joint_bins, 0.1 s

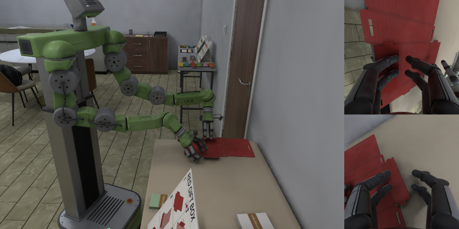R joints -32 -7 71 27 -4 -59 154, 636 79 37, 69 14 -71, -6 -97 -25, 44, tips 18 -30 147, 18 30 146, -18 30 147, -18 -30 147. L joints 23 24 34 37 75 -119 130, 623 268 26, 19 -54 -82, 26 -78 57, 13, tips 18 16 147, 18 -14 146, -18 -13 146, -18 16 146. Torso joints 627. Base. Camera 892 -1009 773, -33 85 -42, 93 37 1

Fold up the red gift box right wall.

128 128 128 128 128 128 128 91 128 128 128 128 128 128 128 128 128 128 128 128 128 128 128 128 128 128 128 66 128 128 128 128 128 128 128 127 128 128 128 128 128 128 128 128
